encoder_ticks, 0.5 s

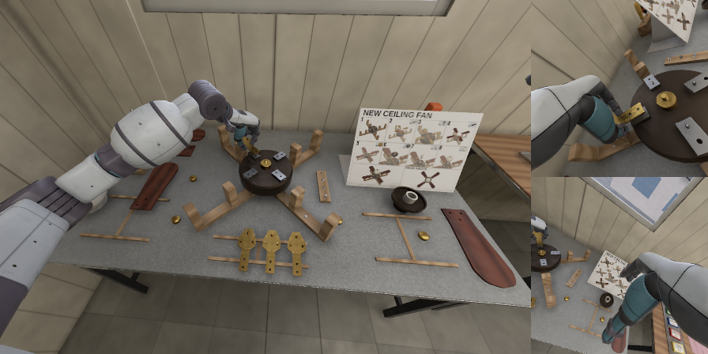R joints 43 112 17 133 101 -72 49, 498 -337 511, 0 0 -100, 100 0 0, 119, tips 21 -14 152, 30 130 154, 6 130 155. L joints 78 45 -47 103 56 -68 5, 794 180 143, 8 5 -100, -79 61 -4, 9, tips 23 -38 152, 24 -78 154, 9 -56 78. Torso joints 423. Base. Camera 219 13 613, 66 11 -75, 16 -99 0
2540,3321,2246,3562,3198,1228,2601,119,21,-14,152,30,130,154,6,130,155,2938,2556,1512,3218,2686,1274,2109,9,23,-38,152,24,-78,154,9,-56,78,423,0,0,2048

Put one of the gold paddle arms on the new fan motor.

2540,3321,2246,3562,3198,1228,2601,119,21,-14,152,30,130,154,6,130,155,2929,2554,1506,3209,2688,1287,2085,0,26,-61,145,27,-56,147,9,-56,79,423,0,0,2048
